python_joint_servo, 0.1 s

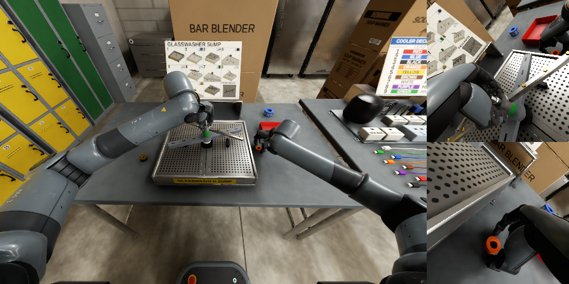R joints 33 58 -45 103 40 -57 42, 633 -240 16, 0 0 -100, 99 16 0, 24, tips 17 19 123, 26 75 125, 6 44 75, -13 40 66. L joints 56 44 -45 113 50 -81 42, 593 32 190, 1 0 -100, -89 45 -1, 25, tips 17 -25 123, 25 -68 125, 6 -65 124, -13 -41 58. Torso joints 596. Base. Head 0 45. Camera 132 0 554, 71 0 -71, 0 -100 0
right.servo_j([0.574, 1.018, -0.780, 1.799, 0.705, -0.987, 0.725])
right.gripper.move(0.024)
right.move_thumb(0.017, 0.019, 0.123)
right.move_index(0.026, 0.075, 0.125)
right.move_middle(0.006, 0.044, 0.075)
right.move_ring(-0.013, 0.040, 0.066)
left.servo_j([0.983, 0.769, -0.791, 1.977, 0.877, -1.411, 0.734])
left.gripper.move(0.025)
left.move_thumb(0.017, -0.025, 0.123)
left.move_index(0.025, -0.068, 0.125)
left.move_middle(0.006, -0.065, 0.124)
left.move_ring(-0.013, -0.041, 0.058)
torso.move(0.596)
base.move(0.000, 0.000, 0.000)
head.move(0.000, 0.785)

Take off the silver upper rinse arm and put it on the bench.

right.servo_j([0.573, 1.020, -0.778, 1.802, 0.706, -0.988, 0.726])
right.gripper.move(0.029)
right.move_thumb(0.017, 0.016, 0.124)
right.move_index(0.027, 0.077, 0.125)
right.move_ring(-0.013, 0.040, 0.067)
left.servo_j([0.985, 0.768, -0.790, 1.977, 0.878, -1.413, 0.734])
left.gripper.move(0.010)
left.move_thumb(0.019, -0.042, 0.119)
left.move_index(0.024, -0.059, 0.123)
left.move_middle(0.006, -0.058, 0.122)
left.move_ring(-0.013, -0.042, 0.057)
head.move(0.002, 0.784)
